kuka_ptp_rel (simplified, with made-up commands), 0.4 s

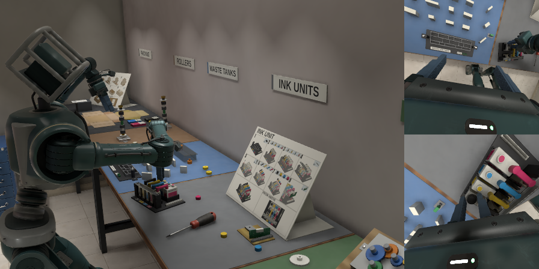R joints 80 -1 -85 77 -100 92 109, 440 89 72, 0 1 -100, -52 -86 -1, 26. L joints 0 85 47 121 109 -111 35, 316 387 319, 33 -16 -93, -2 -99 16, 110. Torso joints 368. Base. Camera -49 -1510 703, 38 89 -27, 92 -40 -4

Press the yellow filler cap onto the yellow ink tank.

R: PTP_REL {A1 0.53, A2 0.15, A3 0.39, A4 0.29, A5 0.45, A6 0.53, A7 0.10}
R: GRIP(34.5)
L: PTP_REL {A1 0.00, A2 -0.05, A3 0.02, A4 0.03, A5 -0.02, A6 -0.03, A7 0.00}
